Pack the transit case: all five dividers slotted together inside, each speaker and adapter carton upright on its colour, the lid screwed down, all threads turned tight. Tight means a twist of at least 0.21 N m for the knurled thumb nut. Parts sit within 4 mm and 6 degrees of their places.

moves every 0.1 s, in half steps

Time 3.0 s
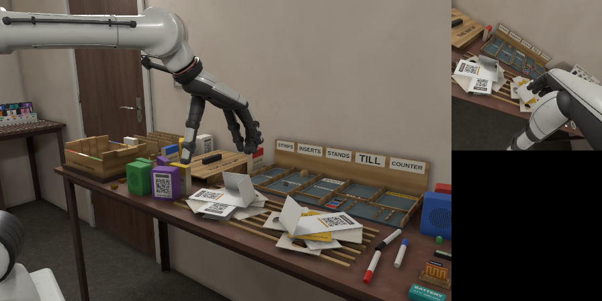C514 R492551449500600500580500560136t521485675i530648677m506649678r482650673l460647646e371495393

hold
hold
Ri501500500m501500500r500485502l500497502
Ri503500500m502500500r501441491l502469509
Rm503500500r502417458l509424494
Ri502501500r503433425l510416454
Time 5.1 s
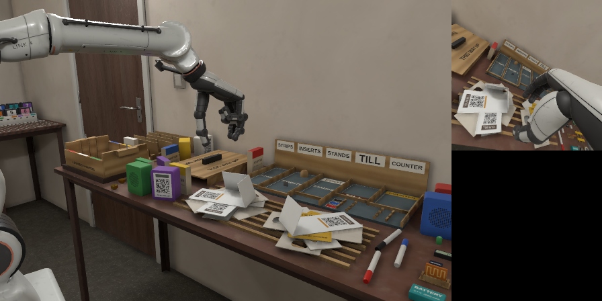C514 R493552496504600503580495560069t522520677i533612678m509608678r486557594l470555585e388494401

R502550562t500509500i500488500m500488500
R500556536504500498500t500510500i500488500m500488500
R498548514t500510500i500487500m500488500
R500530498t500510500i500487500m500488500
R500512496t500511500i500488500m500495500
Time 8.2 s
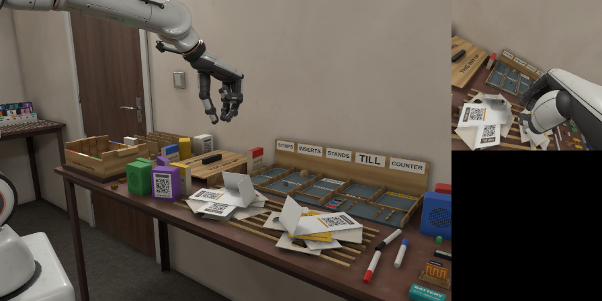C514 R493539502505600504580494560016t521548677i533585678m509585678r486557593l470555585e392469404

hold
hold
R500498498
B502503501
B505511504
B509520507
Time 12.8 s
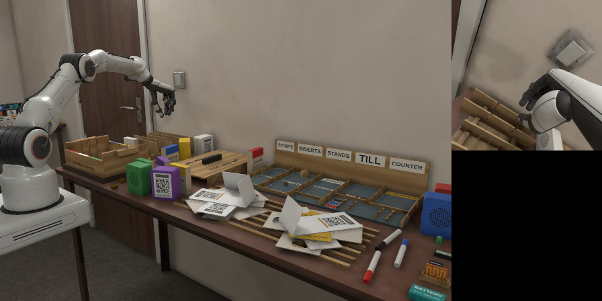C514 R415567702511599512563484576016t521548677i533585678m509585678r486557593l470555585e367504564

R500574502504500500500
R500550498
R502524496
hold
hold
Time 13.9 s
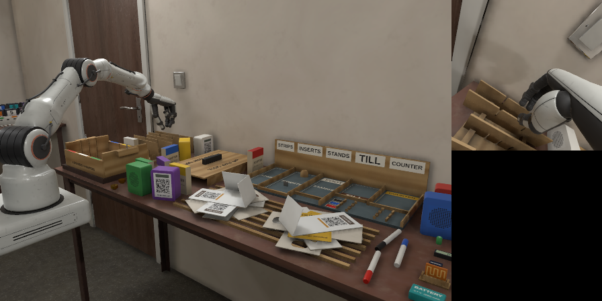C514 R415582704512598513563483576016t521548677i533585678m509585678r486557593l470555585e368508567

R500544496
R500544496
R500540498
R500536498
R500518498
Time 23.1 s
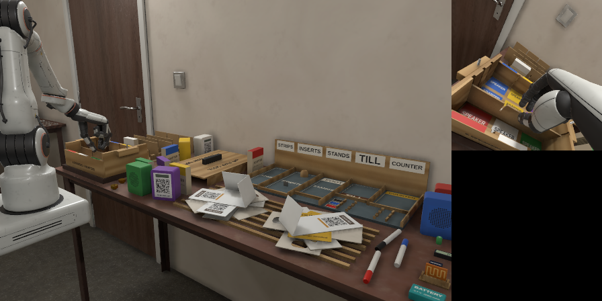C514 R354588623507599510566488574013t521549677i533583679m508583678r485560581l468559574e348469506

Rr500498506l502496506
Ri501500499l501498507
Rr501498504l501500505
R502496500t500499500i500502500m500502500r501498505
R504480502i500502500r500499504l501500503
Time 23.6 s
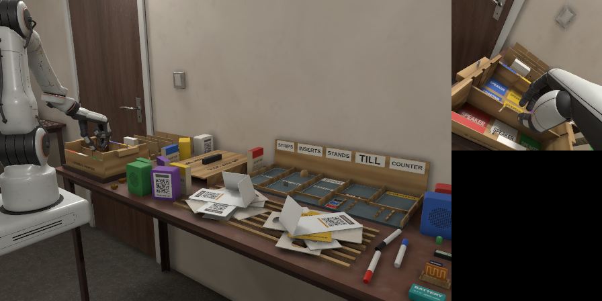C514 R355588623507599510566488574015t521549677i534584678m508585678r486556591l470556583e348469505

R508464508r500500502
R526464532r500501502
R546476558r500501502
R558488576498500500500
R560496580
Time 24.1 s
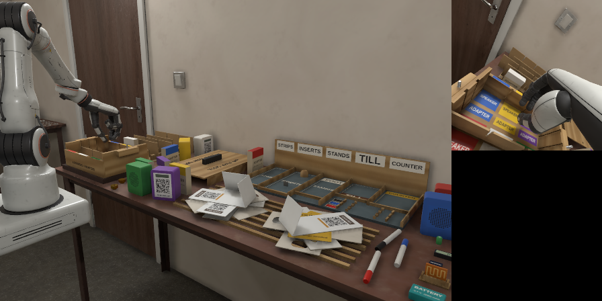C514 R365581637507599508566489574016t521548677i534585678m508586678r486557594l470556585e349470511

R562498582500498500500
R564498582
R564496582
R564498582502500500500
R562498582
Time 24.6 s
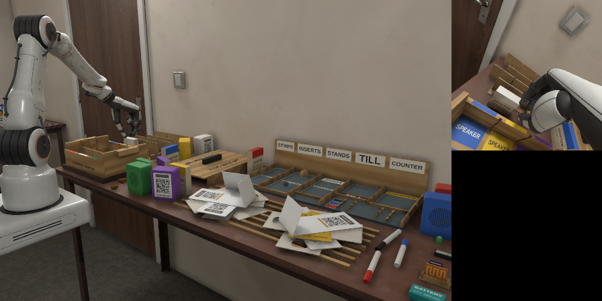C514 R381581660506600507565491575016t521548677i534585678m508586678r486557594l470556585e353476531

R564496584502498498500
R562496582502498498500
R562498582
R558506574502500500500
R550512564
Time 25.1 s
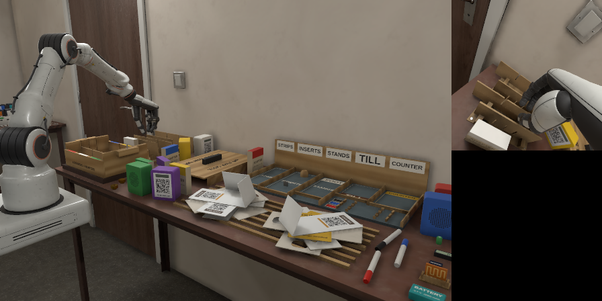C514 R397582682505600505564493576016t521548677i534585678m508586678r486557594l470556585e360488550

R532524542
R514530516
R502518502
R500504498
hold
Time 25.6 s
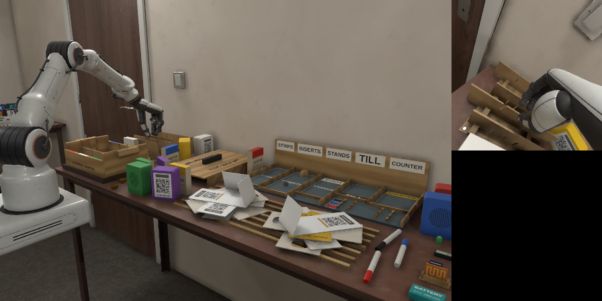C514 R400587686506600506564492576016t521548677i534585678m508586678r486557594l470556585e362493556

hold
R500512496
R498526496
R498532498500498500500
R500526498
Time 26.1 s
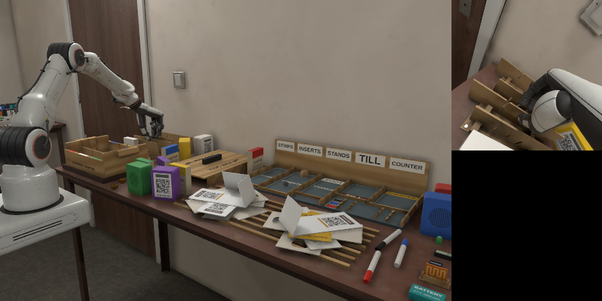C514 R400593686506600506564492577016t521548677i534585678m508586678r486557594l470556585e362494557

R502516496
hold
hold
hold
R498498498t500503500i500498500m500498500
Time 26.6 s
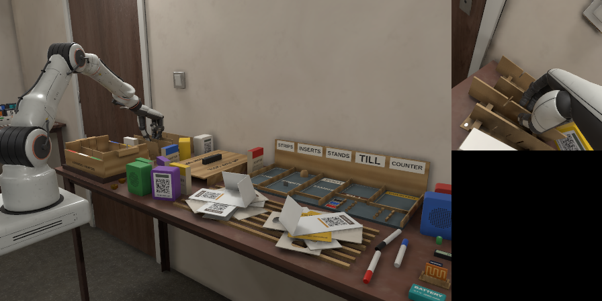C514 R400595686506600507564491577016t521548677i534585678m508586678r486557594l470556585e362495558

R498500498t500505500i500496500m500496500
Rt500505500i500496500m500496500
Rt500505500i500495500m500496500
Rt500505500i500495500m501496500
Rt500505500i500495500m501496500
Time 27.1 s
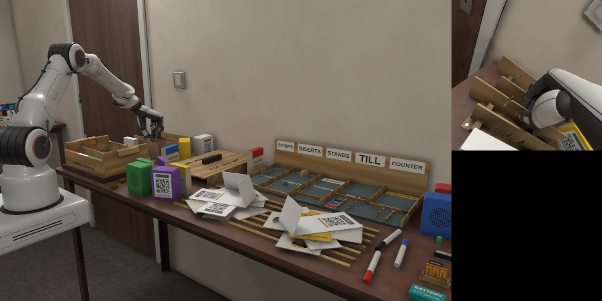C514 R400595686506600506564491577002t522555677i534579678m509579678r486557594l470556585e362495558

Rt499500500i500499500m500495500
Rt500502499i499499500m500499500
Rt501510496i499496498m499497498r500500498l500500498
Rt502518494i498492497m499495497r500500496l501500496
Rt502521492i498490496m499492495r500500496
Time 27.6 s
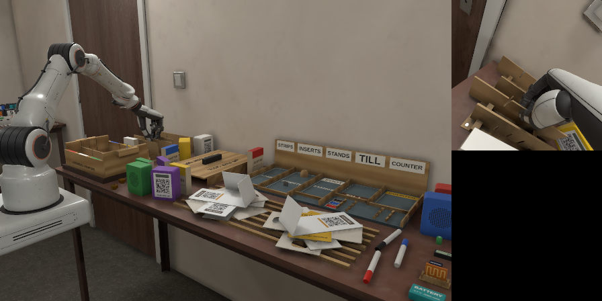C514 R400595686506600506564491577000t522557676i534577678m509578678r486557591l470556582e362495558

R500494498t502520493r500500496l501501496
R500476498r500500496l501501496
R500454496r500500496
R498428494r499501496l500501497
R494414490r499501496l500501497
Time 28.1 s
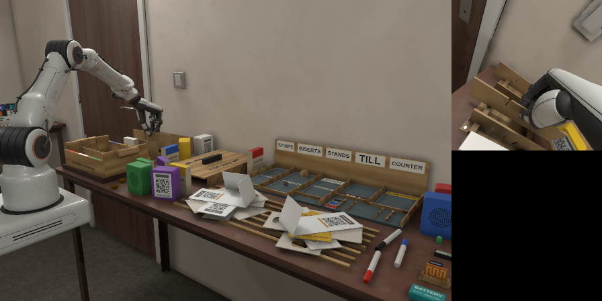C514 R400584685506600507564491577000t521558676i534577678m509578677r486557585l470557576e362492555

R488402480
R480404468r500501497l500501497
R470410454
R460422442
R452444430r499502499l500501499
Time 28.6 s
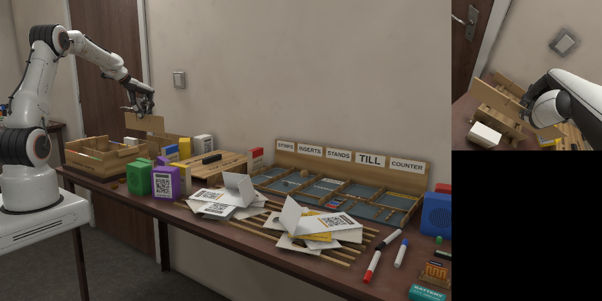C514 R392561674506600508564490577000t521558676i534577678m509578677r486558581l469559573e357482542

R444460420
R440476414
R440486412t502518493r500502499
R440496412
R440500414
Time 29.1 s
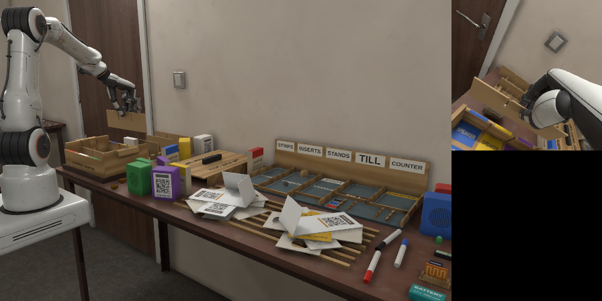C514 R376556652506599508564490577000t521558676i534577678m509578677r486561580l469560572e352472519

R438502412496502502500
R440502412
R444508420
R452518428
R470530454
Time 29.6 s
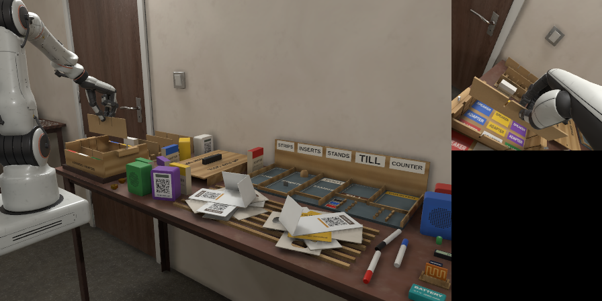C514 R361558631506600508564490576000t521558676i534577678m509578677r486561580l469560572e350468500

R488534480
R496524494
hold
hold
hold
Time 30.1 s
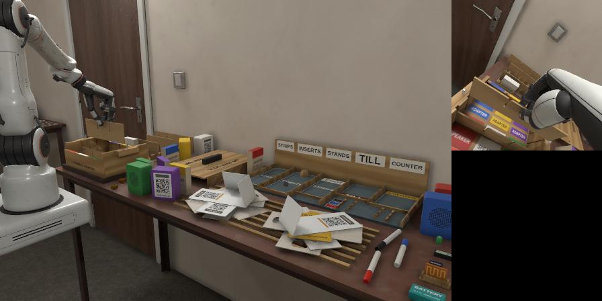C514 R360562630506600506564492576000t521558676i534577678m509578677r486561580l469560572e350468499

R502500498
hold
hold
hold
hold
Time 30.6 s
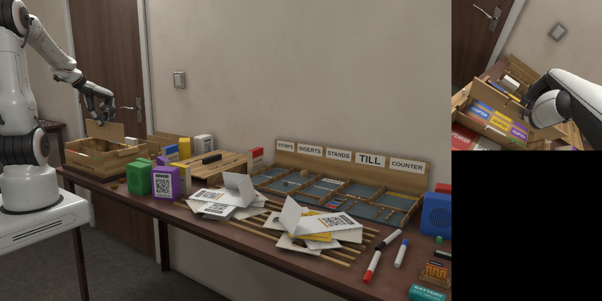C514 R360563630506600506564492576000t521558676i534577678m509578677r486561580l469560572e350468499

hold
hold
hold
hold
hold
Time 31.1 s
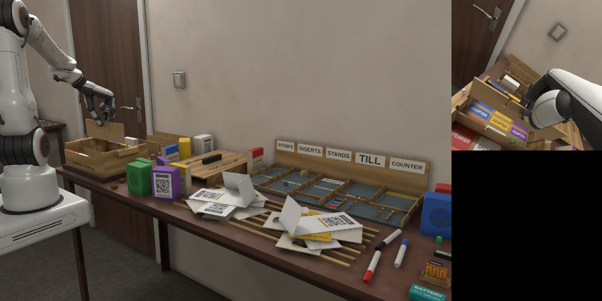C514 R360563630506600506564492576000t521558676i534577678m509578677r486561580l469560572e350468499

hold
Rt501518494i498489496m500492497
hold
hold
hold
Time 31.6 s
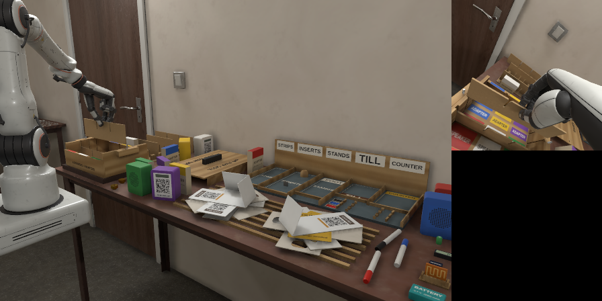C514 R360563630506600506564492576000t521557676i534576678m509578678r486561580l469560572e350468499

hold
hold
R502502496502500502500
R502506494506500504500
R504508492508500506500
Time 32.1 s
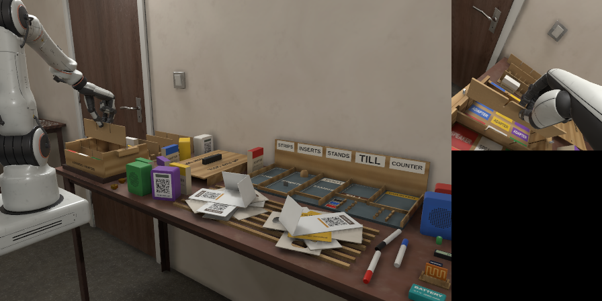C514 R360564630504600509564491576000t521557676i534576678m509578678r486561580l469560572e350468498

R502508494506500504500
R502510498
R502506498
R502504496
R504504496
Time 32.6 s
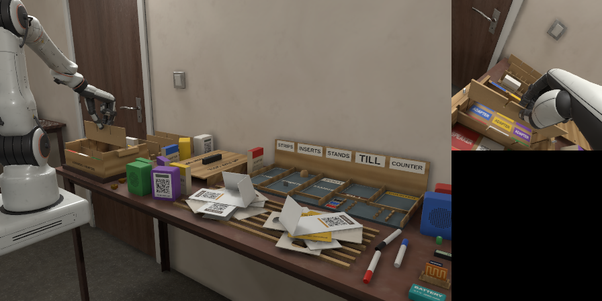C514 R361566629502599511565490576000t521557676i534577678m509578678r486561580l469560572e350468497

R504504496
R504506496
R502506496
R500510498
R498516500498500500500
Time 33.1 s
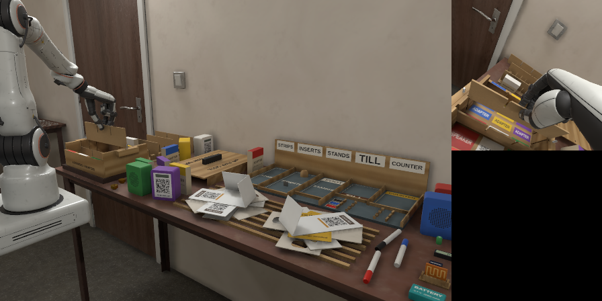C514 R361566629503599511564490576000t521558676i534577678m509578677r486561580l469560572e350468498

R502498498500500500500
R504500496
R502502496500500500500
R502500498
hold
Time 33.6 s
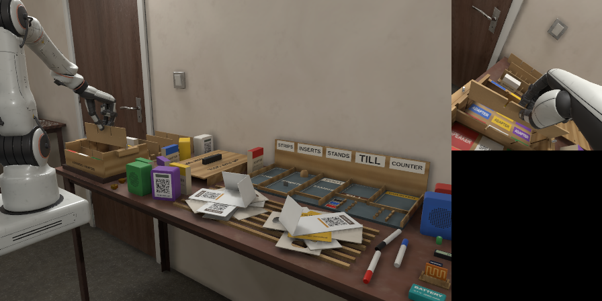C514 R361567629503599510564490576000t521557676i534577678m509578677r486561580l469560572e350468498

hold
hold
R500498498t502518493i497490496m499491495
hold
hold
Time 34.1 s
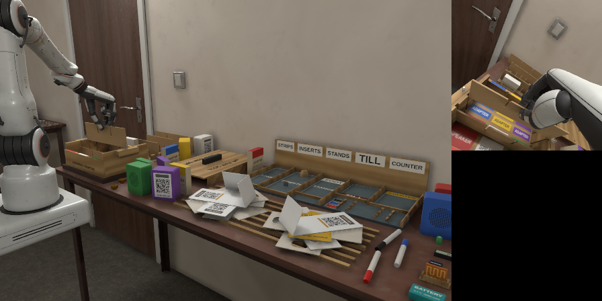C514 R361567629503599510564490576000t521557676i533577678m509578677r486561580l469560572e350468498

hold
hold
hold
hold
hold
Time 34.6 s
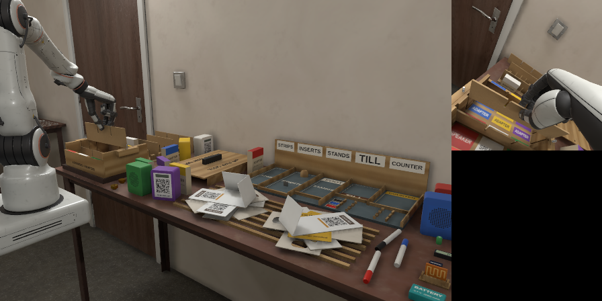C514 R361567629503599510564490576000t521557676i533577678m509578677r486561580l469560572e350468498

R502486496
R502474498498502500500
R500478502496504502500
R496492504496506506500
R498498504
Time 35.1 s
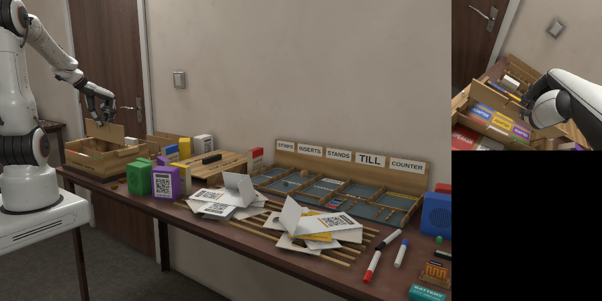C514 R360563630501600508567494574000t521557676i533577678m509578677r486561580l469560572e350468498

hold
hold
hold
R500498498
hold
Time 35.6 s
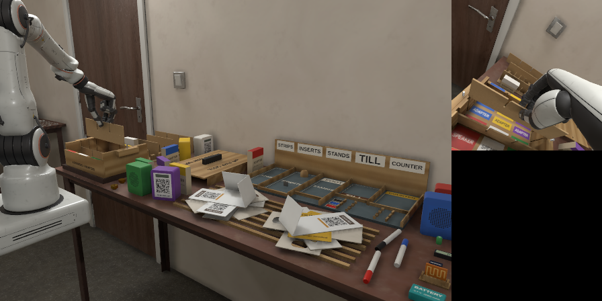C514 R360563630501600508567494574000t521557676i533577678m509578677r486561580l469560572e350468499

hold
hold
R502502496
R504508496502500502500
R504510496504500502500
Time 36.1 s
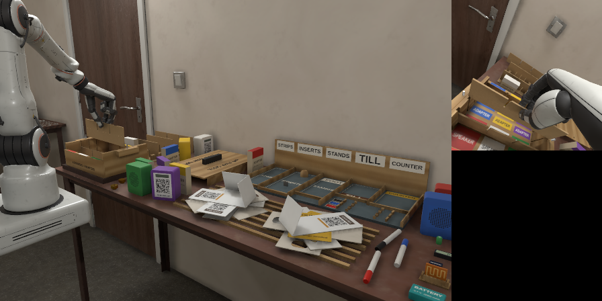C514 R361564630500600509567493574000t521557676i533577678m509578677r486561580l469560572e350468498

R502510498
R502506498
R504504496
R504502494
R504502496
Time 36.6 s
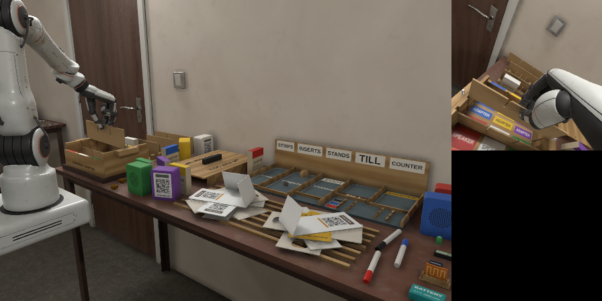C514 R361566629500600510567493574000t521557676i533577678m509578677r486561580l469560572e350468498

R504504496
R502508496
R502510498498500498500
R500512498
R498510500498500498500
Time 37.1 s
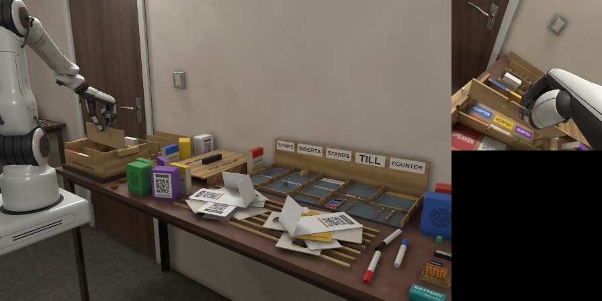C514 R361568629501600509567493574000t521557676i533577678m509578677r486561580l469560572e350468500

R500508500498500498500
R500504500
R500502498500500498500
hold
hold
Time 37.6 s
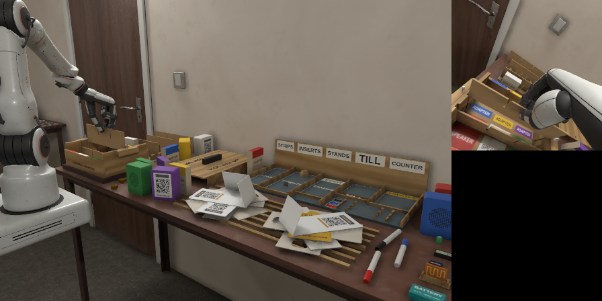C514 R361570630503600508567492574000t521557676i533577678m509578677r486561580l469560572e350469501

hold
hold
hold
R500516498498500500500
R498534500498500498500
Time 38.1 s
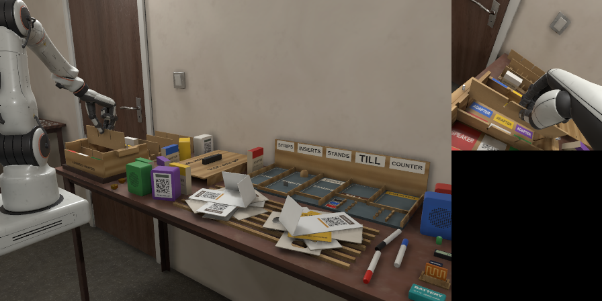C514 R360572630503600507567493574000t521557676i533577678m509578677r486561580l469560572e350469502

R500550500
R500556498
R502556496
R502554498
R502552498
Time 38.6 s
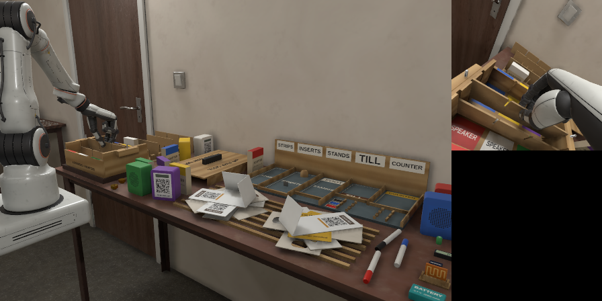C514 R360588630503600507567493574000t521557676i533577678m509578677r486561580l469560572e349470510

R500550496
R500536496
R500522498
hold
R502502498
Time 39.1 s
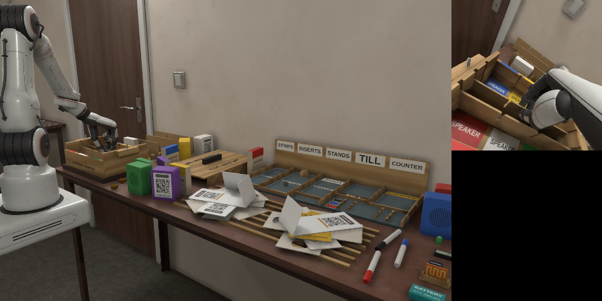C514 R360595630503600507567493574000t521557676i533577678m509578677r486561580l469560572e348471515

hold
hold
hold
R500498498t502514495i498492497m499494497
Rt501505499i499497499m500498499
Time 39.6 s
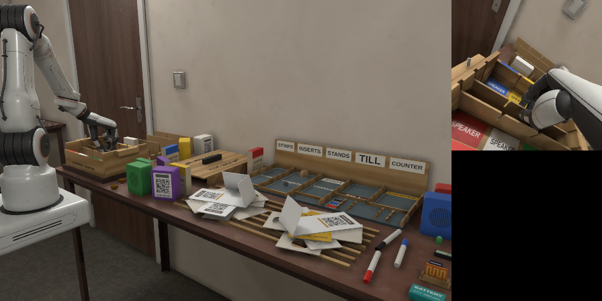C514 R360595630503600507567493574000t521557676i533577678m509578677r486561580l469560572e348471515

R502498498t500499500i500501500m500501500
R502496498t500499500i500501500m500501500
R502486498t500498500i500502500m500502500
R500476498t500498500i500502500m500502500
R500468498t500496500i500504500m500504500
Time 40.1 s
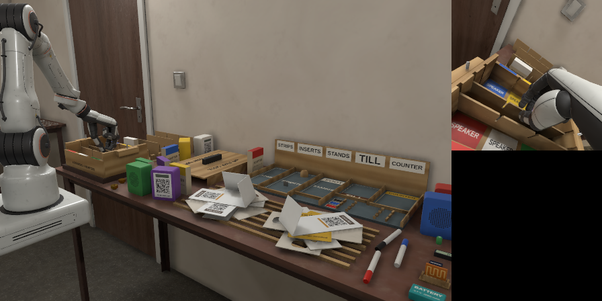C514 R360592630503600507567492574005t521554677i533580678m509581677r486561580l469560572e349470513

R500468498t500496500m500502500r500499502l500499502
R502478498i500503500r500498506l500500504
R502494498t500498500r500498505l500498505
Rm500501500r500498509l501497508
Rm500501501
